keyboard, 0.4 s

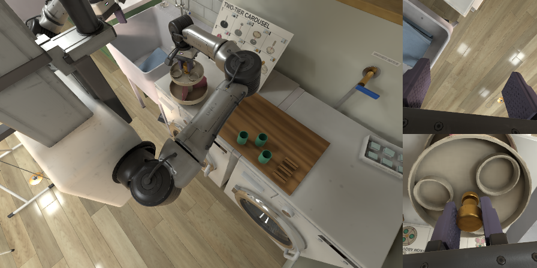R -80 578 658, 0 100 0, -92 0 40, 29. L -369 451 750, 20 98 -7, -35 0 -94, 94. Base. Camera 770, -2 88 47, 100 2 0

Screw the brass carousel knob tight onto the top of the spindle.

R> w1 e46 x6
